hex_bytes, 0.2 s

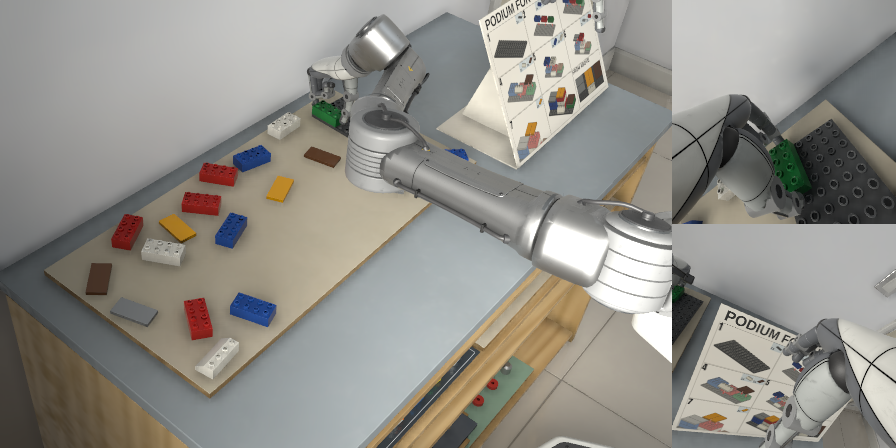R 491 681 1390, 0 100 0, -54 0 84, 104, tips 9 -10 133, 25 112 135, 7 113 135, -11 113 131. L 71 941 1407, -1 100 -1, 75 0 -66, 41, tips 12 -11 134, 16 -89 135, 7 -48 68, -11 -46 60. Base. Camera 979, 6 66 75, 100 -9 0

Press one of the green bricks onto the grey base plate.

8017FA7FC8008008000008008008008008008008008008008008008007DB80A6D08008008009927FA8238007FE7EA800800800800800800800800800800
